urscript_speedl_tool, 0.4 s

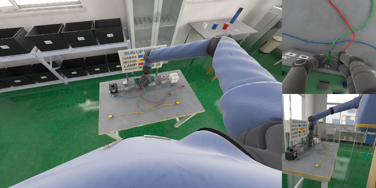R 34 822 613, -6 100 -2, -91 -7 -41, 9, tips 0 -18 176, 15 14 178, -15 14 178. Camera 883, 0 85 53, 100 0 0

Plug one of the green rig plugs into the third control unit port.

speedl(in_tool([0.017, 0.005, 0.001, -0.01, 0.01, 0.00]), a=5)
rq_move(255)
set_thumb([0.000, 0.000, 0.000])
set_index([0.000, 0.000, 0.000])
set_middle([0.000, 0.000, 0.000])
